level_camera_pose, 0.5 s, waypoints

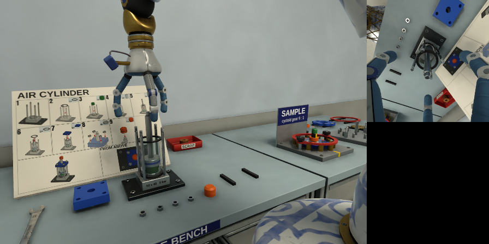R -98 72 513, -1 100 1, -42 -1 91, 122, tips 0 -69 147, 60 35 147, -60 35 147. Base. Camera 1126, -1 20 98, 100 4 0
R476518378499600501458499591122t500500500i500500500m500500500 B500500500

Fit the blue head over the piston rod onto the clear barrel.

R455518368500600500458500591101t500505501i487492501m513492501
